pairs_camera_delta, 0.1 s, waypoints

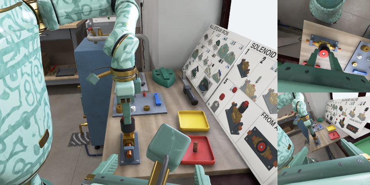R 21 107 297, 18 -9 98, 98 7 -17, 110. L -35 69 634, 4 90 44, -9 -43 90, 37. Camera 465, -5 -89 -45

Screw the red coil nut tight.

R: position x=+0 y=+0 z=+0 | L: position x=-1 y=+0 z=+0 rotation rx=-1.2 ry=-26.9 rz=-12.9
